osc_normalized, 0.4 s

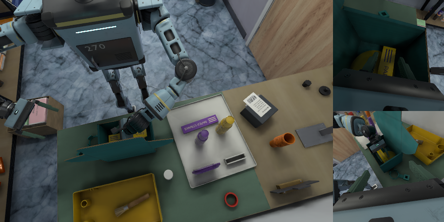R 454 -252 284, 32 75 -58, 92 -40 0, 110. L 497 -42 65, 0 -70 -71, -100 0 0, 56. Base. Camera 755 206 940, -37 4 -93, 18 98 -3

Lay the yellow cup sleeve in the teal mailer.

[0.000, 0.000, 0.000, 0.000, 0.000, 0.000, -1.00, -0.001, 0.105, 0.516, -0.002, -0.005, 0.009, -0.48, 0.000, 0.000, 0.000]
